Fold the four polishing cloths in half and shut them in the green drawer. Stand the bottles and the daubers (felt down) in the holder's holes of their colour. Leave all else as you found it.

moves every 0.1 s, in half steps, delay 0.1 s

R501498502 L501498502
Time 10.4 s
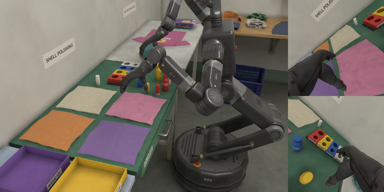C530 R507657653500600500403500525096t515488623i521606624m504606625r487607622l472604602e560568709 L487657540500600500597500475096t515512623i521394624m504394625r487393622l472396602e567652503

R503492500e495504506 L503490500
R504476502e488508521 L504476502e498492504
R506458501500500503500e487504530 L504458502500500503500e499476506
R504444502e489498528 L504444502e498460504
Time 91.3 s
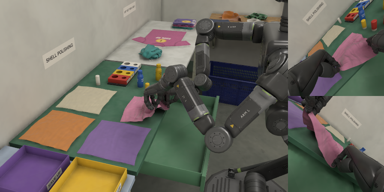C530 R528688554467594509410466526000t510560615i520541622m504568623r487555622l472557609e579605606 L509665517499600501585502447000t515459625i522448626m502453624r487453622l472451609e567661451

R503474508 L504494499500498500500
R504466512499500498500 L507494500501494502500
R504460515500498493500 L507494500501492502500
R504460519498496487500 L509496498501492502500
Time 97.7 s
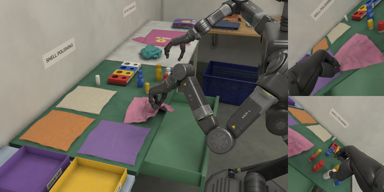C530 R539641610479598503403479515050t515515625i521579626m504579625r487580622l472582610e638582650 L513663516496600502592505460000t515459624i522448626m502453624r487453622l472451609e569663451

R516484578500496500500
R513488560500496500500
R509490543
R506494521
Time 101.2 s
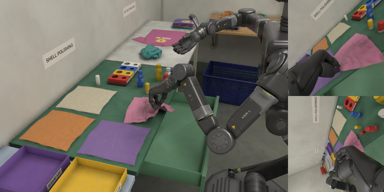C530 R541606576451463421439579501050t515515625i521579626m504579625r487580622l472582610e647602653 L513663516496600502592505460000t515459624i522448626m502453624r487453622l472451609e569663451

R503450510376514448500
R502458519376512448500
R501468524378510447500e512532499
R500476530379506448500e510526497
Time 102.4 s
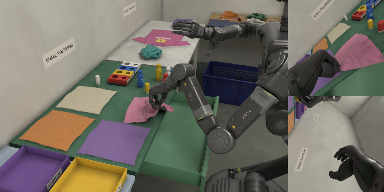C530 R539607597407513534465444425050t515515625i521579626m504579625r487580622l472582610e651620651 L513663516496600502592505460000t515459624i522448626m502453624r487453622l472451609e569663451

R494582512396522461500e480558483
R498586504411522464500
R503586498426522465500
R508580491440522467500
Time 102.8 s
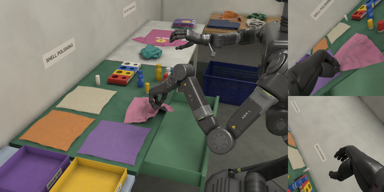C530 R539625598420554525441423476050t515515625i521579626m504579625r487580622l472582610e648630647 L513663516496600502592505460000t515459624i522448626m502453624r487453622l472451609e569663451

R510572487452520469500
R511564484460516473500
R511552484468512477500
R510542487477510482500
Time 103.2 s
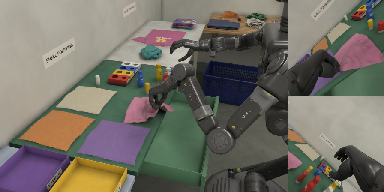C530 R541639596434574514426433505050t515515625i521579626m504579625r487580622l472582610e645637644 L513663516496600502592505460000t515459624i522448626m502453624r487453622l472451609e569663451

R510528490485508486500
R507514492491504492500
R504504495
hold
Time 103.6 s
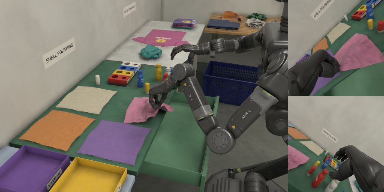C530 R542643594439579510422439513050t515515625i521579626m504579625r487580622l472582610e644639643 L513663516496600502592505460000t515459624i522448626m502453624r487453622l472451609e569663451

hold
hold
R500498500
hold
R501498502
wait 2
R500498497
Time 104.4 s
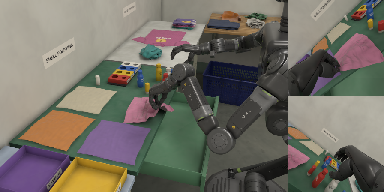C530 R542644594439579510422439513050t515515625i521579626m504579625r487580622l472582610e644638643 L513663516496600502592505460000t515459624i522448626m502453624r487453622l472451609e569663451

hold
R500502493
R501508484
R498516471500502500500
R497524460501502502500
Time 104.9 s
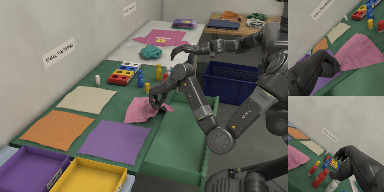C530 R542645593439579510422439513050t515515625i521579626m504579625r487580622l472582610e642641641 L513663516496600502592505460000t515459624i522448626m502453624r487453622l472451609e569663451

R497530450500502503500
R497534445500502503500
R497536442
R496536441501502502500
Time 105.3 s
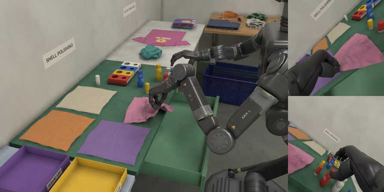C530 R541651583438578511423438514050t515515625i521579626m504579625r487580622l472582610e637651633 L513663516496600502592505460000t515459624i522448626m502453624r487453622l472451609e569663451

R497538442501504502500
R497536442
R497536442501502502500
R496536441500502503500
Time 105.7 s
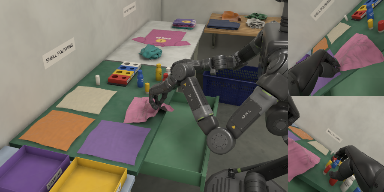C530 R540658572438578512424437515050t515515625i521579626m504579625r487580622l472582610e634660623 L513663516496600502592505460000t515459624i522448626m502453624r487453622l472451609e569663451

R497538442e487534450
R498540444500502503500e487528452
R498542447501502502500
R499546451
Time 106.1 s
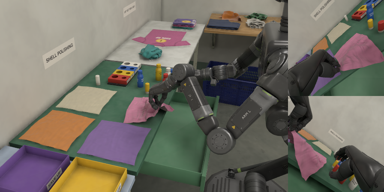C530 R539666561437576513425435516050t515515625i521579626m504579625r487580622l472582610e631667613 L513663516496600502592505460000t515459624i522448626m502453624r487453622l472451609e569663451

R498548454
R498548454
R498550457
R497550462
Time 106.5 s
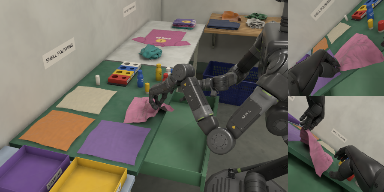C530 R539676552437576514425436516050t515515625i521579626m504579625r487580622l472582610e631671605 L513663516496600502592505460000t515459624i522448626m502453624r487453622l472451609e569663451

R491554474e499508478
R484554489e497502490
R474544505e490498497
R466526511
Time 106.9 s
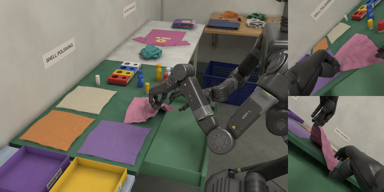C530 R536686548437576514425435516050t515515625i521579626m504579625r487580622l472582610e631672602 L513663516496600502592505460000t515459624i522448626m502453624r487453622l472451609e569663451

R462510513
R468500511
R480498507
hold
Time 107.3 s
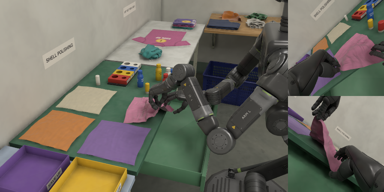C530 R530689550437576514425436516050t515515625i521579626m504579625r487580622l472582610e628672602 L513663516496600502592505460000t515459624i522448626m502453624r487453622l472451609e569663451

hold
hold
R501498502
R501498502
hold
R501498502
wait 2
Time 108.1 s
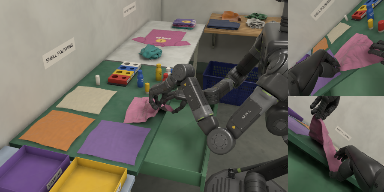C530 R529689550437576514425436517050t515515625i521579626m504579625r487580622l472582610e628672602 L513663516496600502592505460000t515459624i522448626m502453624r487453622l472451609e569663451

hold
R500500503t500506500i500495500m500495501r500495500l500496500
R497502502
R495502504t500506500i500494500m500495500r500495500
R496500501t500505500i500494500m500494500r500495500l500496500
Rt500505500i500494500m500494500r500495500
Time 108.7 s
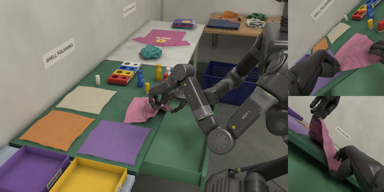C530 R528689551437576514425436517038t515521625i521574626m504574626r487575622l472578610e627671602 L513663516496600502592505460000t515459624i522448626m502453624r487453622l472451609e569663451

R500498500t500505500i500494500m500494500r500495500l500496500
Rt500505500i500494500m500494500r500495500l500496500
Rt500505500i500494500m500494500r500495500l500496500
R501496502t500506500i500494500m500494500r500495500l500495500
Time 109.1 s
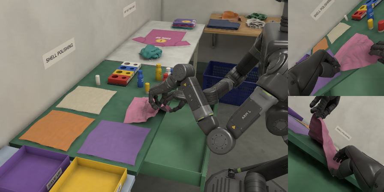C530 R528689551437576514425436517025t515526625i521566626m504566626r487568622l472572610e627671602 L513663516496600502592505460000t515459624i522448626m502453624r487453622l472451609e569663451

Rt500505500i500494500m500494500r500495500l500495500
R501494502t500506500i500494500m500494500r500495500l501494500
Rt500506500i500494500m500494500r500495500l501494500
R500494500t500506499i500493499m500494499r500495500l500494500
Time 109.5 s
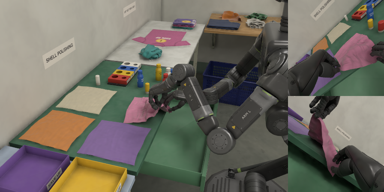C530 R528689551437576514425436517011t515533625i521559626m504559626r487562622l472566610e627671602 L513663516496600502592505460000t515459624i522448626m502453624r487453622l472451609e569663451

R502494499t500506499i500493499m500494499r500495500l500494500
R502492499t499505500i500494500m500494500r500495500l500494500
Ri500496500m500495500r500495500l500494500
Rt500504500i500495499m500495500r500495500l500494500
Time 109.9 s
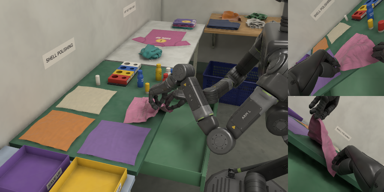C530 R528688551437576514425436517000t515539625i522552626m504551626r487556622l472558610e627671602 L513663516496600502592505460000t515459624i522448626m502453624r487453622l472451609e569663451

Rt500507500m500496500r500495500l500494500
Rr500495500l500494499
Ri499497499m500499500r500495500
Rt501510497i499494498m501497499
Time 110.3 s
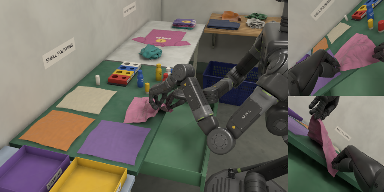C530 R528688551437576514425436517000t514541626i522550626m504548626r487549622l472551609e627671602 L513663516496600502592505460000t515459624i522448626m502453624r487453622l472451609e569663451

Rt502515495i498491497m501495498
Rt502518494i498490496m501494497
Rt502517494
Rm500495497
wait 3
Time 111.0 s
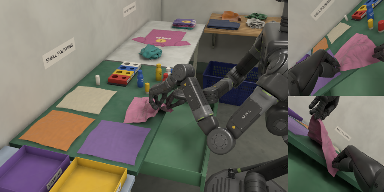C530 R528688551437576514425436517000t514543625i521551626m504548626r487547622l472550609e627671602 L513663516496600502592505460000t515459624i522448626m502453624r487453622l472451609e569663451

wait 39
R501496502
R504494499t502510497i500494498m500501499r499505501l499504502
R509492498t501489501i501513502m499514501r499519503l496517504
R515490496t501470501i501530502m500536501r499535502l500528502
R518486497t501464499i501534500m500534500r499533500l501532499
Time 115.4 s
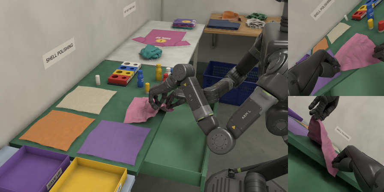C530 R529687550437576514425436516001t514540626i521555627m503556626r486558624l469560612e628671602 L513663516496600502592505460000t515459624i522448626m502453624r487453622l472451609e569663451

R521484494t500470498i499527497m501522498r502520498
R521484494i499514497m501512498r502510498l501514497e504498505
R521486494t500494499r501506498l502507498
R519486496
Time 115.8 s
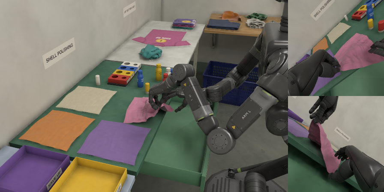C530 R532684549437576514425436516067t515505625i521588626m504587625r488586623l471589610e629671602 L513663516496600502592505460000t515459624i522448626m502453624r487453622l472451609e569663451

R519492496500502503500i500501500m500501500
R518498497501502504500
R515508496502504506500
R512512499502504509500
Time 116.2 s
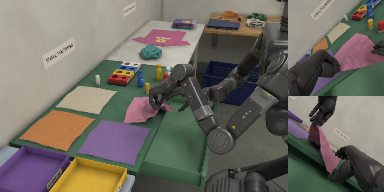C530 R536683548436575515427434517070t515504624i521589625m504589625r487590622l473590609e631672602 L513663516496600502592505460000t515459624i522448626m502453624r487453622l472451609e569663451

R509516498502504509500
R507516500502504509500
R504518499502504506500
R502520499
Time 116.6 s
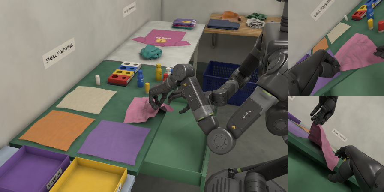C530 R537687548432571518431430518070t515504624i521589625m504589625r487590622l473590609e633674600 L513663516496600502592505460000t515459624i522448626m502453624r487453622l472451609e569663451

R498518501
R497518502
R497514502
R497510502
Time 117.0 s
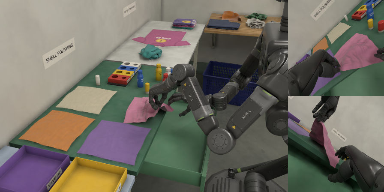C530 R537691549432571518432429518070t515504624i521589625m504589625r487590622l473590609e634674599 L513663516496600502592505460000t515459624i522448626m502453624r487453622l472451609e569663451

hold
hold
R496498501
R490498503
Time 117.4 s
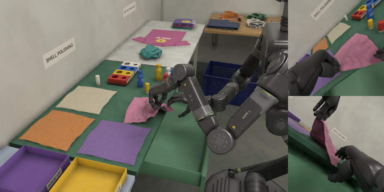C530 R536692549432571518432429518070t515504624i521589625m504589625r487590622l473590609e634674599 L513663516496600502592505460000t515459624i522448626m502453624r487453622l472451609e569663451

R484498505e485496504
R479498508e482494506
R476498511
R473500510
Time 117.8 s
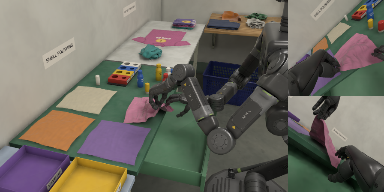C530 R533692550432571518432429518070t515504624i521589625m504589625r487590622l473590609e631673600 L513663516496600502592505460000t515459624i522448626m502453624r487453622l472451609e569663451

R473498510
R473498510
R476498508
R478498507
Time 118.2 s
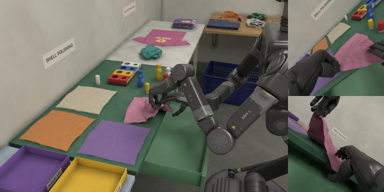C530 R527692552432571518432429518070t515504624i521589626m504589625r487590622l473590609e628672599 L513663516496600502592505460000t515459624i522448626m502453624r487453622l472451609e569663451

R484498505
R489498506
hold
hold
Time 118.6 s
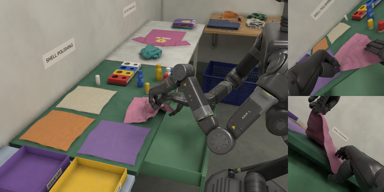C530 R524692553432571518432429518070t515504624i521589625m504589625r487590622l473590609e626672599 L513663516496600502592505460000t515459624i522448626m502453624r487453622l472451609e569663451

hold
Rt500503500i500498500m500497500r500497500l500498500
Rt500506500i500496500m500495500r500495500l500495500
Ri500496500m500495500r500495500l500496500
Rt500505500i500495500m500495500r500495500l499500499
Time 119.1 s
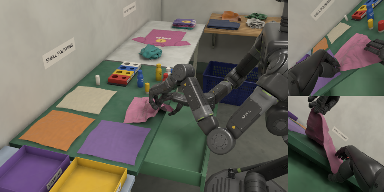C530 R524692553432571518432429518063t515508624i521587625m504586625r487586622l474584610e626672599 L513663516496600502592505460000t515459624i522448626m502453624r487453622l472451609e569663451

Rt500505500i500495500m500495500r500495500l499503498
Ri500495500m500495500r500495500l499503498
Rt500504500i500495500m500495500r500495500l499508498
R500498500t500504500i500495500m500495500r500495500
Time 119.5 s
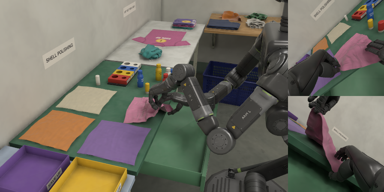C530 R524692553432571518432429518052t515513624i521581625m504580625r487580622l474582611e626672599 L513663516496600502592505460000t515459624i522448626m502453624r487453622l472451609e569663451

Rt500504500i500495500m500495500r500495500
Rt500504500i500495500m500495500r500495500
Rt500504500i500495500m500495500r500495500
Rt500504500i500495500m500495500r500495500
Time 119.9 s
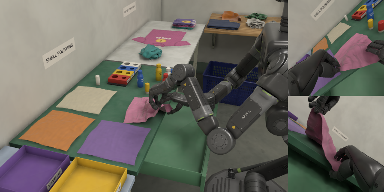C530 R524692552432571518432429518041t515518624i521574626m504574625r487574622l472590609e626672599 L513663516496600502592505460000t515459624i522448626m502453624r487453622l472451609e569663451

Rt500504500i500495500m500495500r500495500
Rt500504500i500494500m500495500r500495500
Rt500504500i500494500m500495500r500495500
Rt500499500i500494500m500495500r500495500
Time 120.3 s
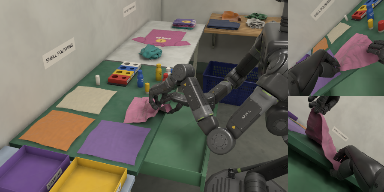C530 R524692552432571518432429518031t515522624i521568626m504567625r487568622l472590609e626672599 L513663516496600502592505460000t515459624i522448626m502453624r487453622l472451609e569663451

Ri500494500m500495500r500495500
Ri500494500m500494500r500495500
Ri500493500m500494500r500495500
Ri500492499m500493499r500495500
